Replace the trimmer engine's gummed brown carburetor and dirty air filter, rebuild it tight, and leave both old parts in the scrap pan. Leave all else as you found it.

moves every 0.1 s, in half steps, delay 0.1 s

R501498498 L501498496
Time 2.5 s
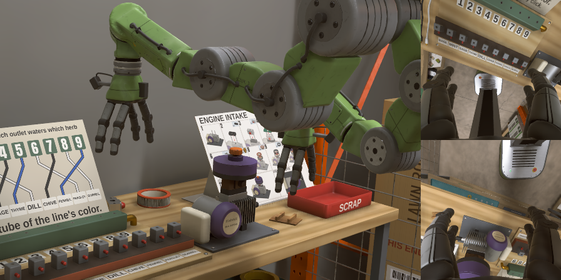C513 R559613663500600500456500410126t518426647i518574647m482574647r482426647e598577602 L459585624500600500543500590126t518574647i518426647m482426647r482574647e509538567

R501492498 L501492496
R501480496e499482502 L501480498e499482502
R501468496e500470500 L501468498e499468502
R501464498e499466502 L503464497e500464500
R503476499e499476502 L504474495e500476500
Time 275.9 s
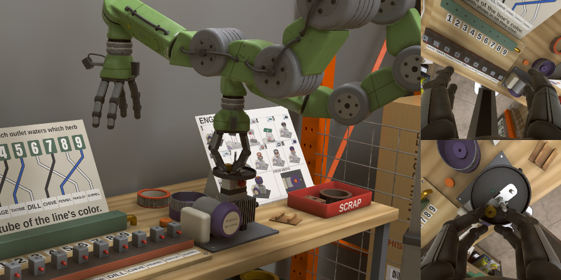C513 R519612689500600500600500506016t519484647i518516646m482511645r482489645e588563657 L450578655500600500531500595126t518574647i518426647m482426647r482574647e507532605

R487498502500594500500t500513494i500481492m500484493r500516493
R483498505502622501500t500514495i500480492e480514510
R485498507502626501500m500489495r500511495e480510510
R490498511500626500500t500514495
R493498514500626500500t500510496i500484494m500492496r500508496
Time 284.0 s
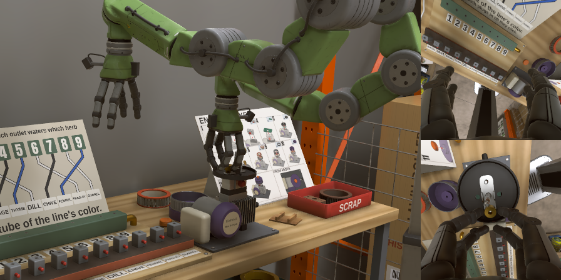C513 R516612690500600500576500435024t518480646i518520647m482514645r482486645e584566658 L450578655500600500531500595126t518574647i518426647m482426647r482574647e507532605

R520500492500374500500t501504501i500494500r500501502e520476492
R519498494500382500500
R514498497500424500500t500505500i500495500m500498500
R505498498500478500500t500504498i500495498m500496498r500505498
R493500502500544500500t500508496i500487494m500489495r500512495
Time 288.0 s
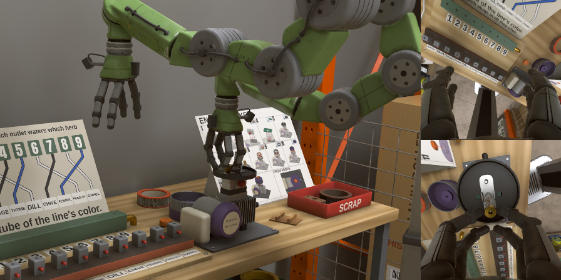C513 R515612691500600500569500427024t518480646i518520646m482513644r482488644e583567659 L450578655500600500531500595126t518574647i518426647m482426647r482574647e507532605

R518498492502374501500t500504500i500495500m500499502r500501502
R517500493500382500500t500504500
R512500496500424500500t500504500i500498500m500498500
R505498498500478500500t500502500i500496499m500497499r500503499
R496498501500544500500t500506498i500489496m500490496r500510496
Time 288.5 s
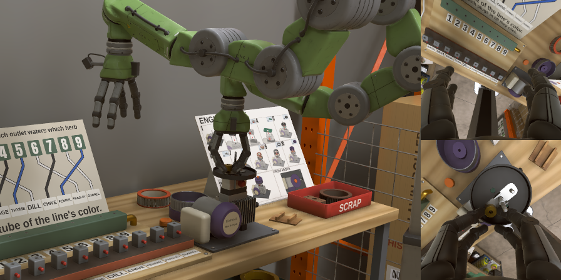C513 R519612689500600500600500507017t518484647i518517647m482514646r482487646e588563656 L450578655500600500531500595126t518574647i518426647m482426647r482574647e507532605

R487500502500594500500t500511495i500481492m500483492r500517492e485510507
R483500505500620500500i500483493e480510510
R484498509500626500500t500512495i500482492m500489495r500511495
R487498512500626500500
R491498514502626501500t500509496i500486494m500492496r500508496
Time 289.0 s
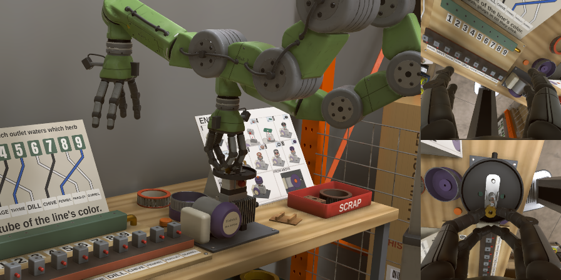C513 R515612691500600500569500428014t518485646i518515646m482506643r482495643e584565658 L450578655500600500531500595126t518574647i518426647m482426647r482574647e507533605

R496498516502626501500t500503499i500495499m500497499r500503499
R498498516500618500500t500499500i500501500m500501500r500499500
R500498511500576500500t500499500m500501500r500499500
R501498503500532500500t500498500i500502500m500502500r500498500
R503498499t500497500i500502500m500502500r500498500
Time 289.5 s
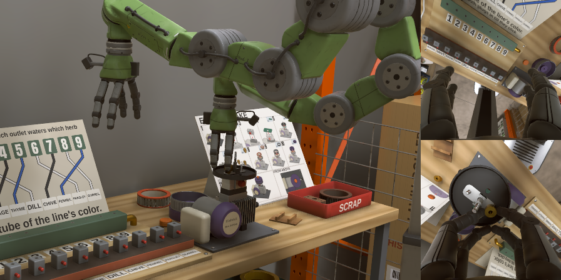C513 R514612694500600500488500401018t518483646i518517647m482508644r482493644e581569660 L450578655500600500531500595126t518574647i518426647m482426647r482574647e507533605

Rm500502500r500498500
hold
Rt501497501
R503500497500490500500
R503500491500450500500
R504500484500406500500t500496501
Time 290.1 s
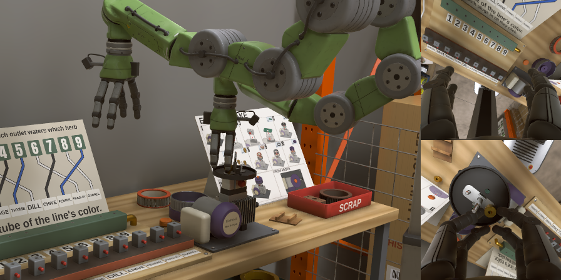C513 R514612694500600500500500400021t518482646i518519647m482510644r482491644e581569660 L450578655500600500531500595126t518574647i518426647m482426647r482574647e507533605

R507500481500380500500
R511498483500374500500t500501500m500505501r500494501
R514498484500374500500m500507502r500492502
R516498486500374500500t500503500i500497500m500503503r500498503
R519498490499374502500t500505500i500495500m500500502
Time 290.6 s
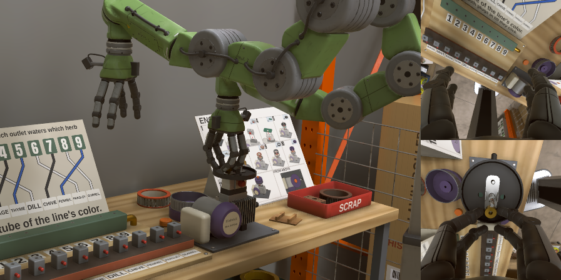C513 R516612690500600500583500444023t518481646i518519647m482514645r482485645e584565658 L450578655500600500531500595126t518574647i518426647m482426647r482574647e507533605

R519500494499382502500t500505500i500495500m500497501
R512498496500424500500t500502500i500500499m500498500
R505498498500478500500t500504498i500492497m500493497r500507497
R495500502502544501500t500509496i500485494m500487494r500514494
R485500505500594500500t500511495i500482493m500485493r500515492
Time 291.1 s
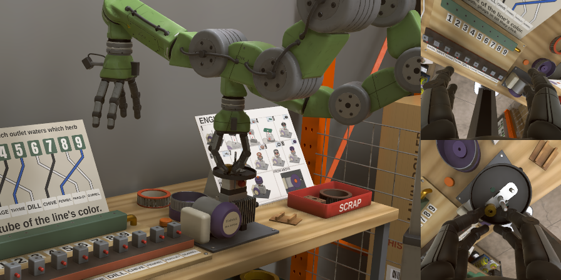C513 R518612689500600500600500495015t518484646i518515646m482507644r482493644e588563657 L450578655500600500531500595126t518574647i518426647m482426647r482574647e507533605

R483498507500620500500t500510496i500486495m500492497r500509496
R484498509500626500500t500510496i500484494m500491496r500509496
R489498513502628501500t501511495i500482492m500489495r500511495
R492498516500628500500t500509496i500486494m500491496r500509496
R496498518500626500500t500503499i500495499m500497499r500503499e481506512
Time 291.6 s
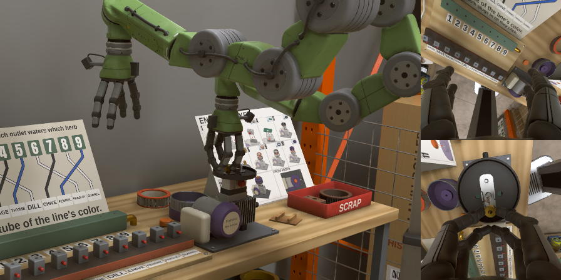C513 R515612691500600500552501415014t518484646i518515646m482506644r482495644e584567658 L450578655500600500531500595126t518574647i518426647m482426647r482574647e507533605

R500498517500618500500t500499500i500501500m500501500r500499500e483506511 Le497496501
R502498511500576500500t500499500i500501500m500502500r500499500
R503498503500524500500t500498500i500502500m500502500r500498500
R503498491500456500500t500497500i500502500m500503500r500498500
R504500482500404500500t500496500r500498500
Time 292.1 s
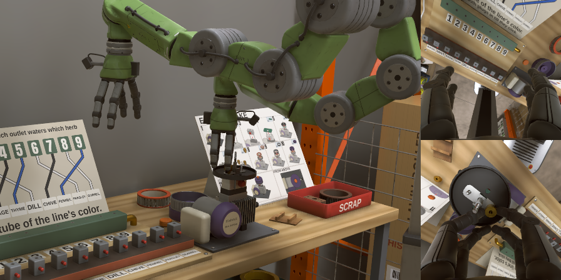C513 R514612694500600500499500400020t518482646i518518647m482509644r482492644e581568660 L450578655500600500531500595126t518574647i518426647m482426647r482574647e507532605

R507500479500378500500
R509498480502376501500t501500500m500506501r500492501
R512498483502376501500i500501500m500507502r500491502
R516498486500374500500t501501501i500497500m500502502r500498502
R518500492500374500500t500504501i500495500
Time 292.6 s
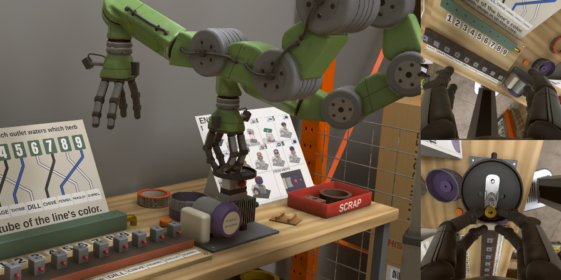C513 R516612690500600500588500453022t519481646i518519647m482516646r482484646e585564657 L450578655500600500531500595126t518574647i518426647m482426647r482574647e507532605

R519498494500382500500i500495500m500497501
R514498497500424500500t500505500i500499500
R505498498500478500500t500503499i500494498m500497499r500504499
R495500502500544500500t500508496i500487494m500490495r500511495
R485500505500594500500t500513494i500479491m500483492r500517492
